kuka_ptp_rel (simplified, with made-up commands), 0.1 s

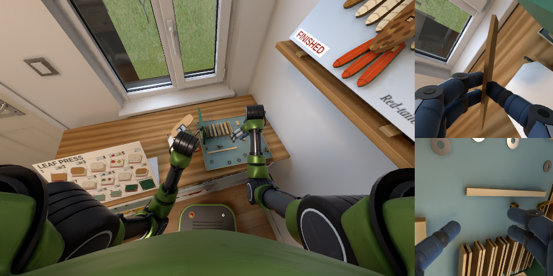R joints -1 14 103 -12 -107 -117, 533 -177 882, -12 42 -90, -39 81 43, 53, tips 0 -36 146, 12 35 147, -12 35 147. L joints -29 -4 135 -12 -102 65, 507 126 1011, 81 39 -44, -17 -55 -82, 0, tips 0 10 145, 12 -7 146, -12 -6 146. Torso joints 607. Base. Head 1 59. Camera 101 0 1598, 52 0 -85, 1 -100 0

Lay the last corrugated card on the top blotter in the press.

L: PTP_REL {A1 -1.84, A2 -2.65, A3 -1.35, A4 -3.58, A5 1.69, A6 -2.46}
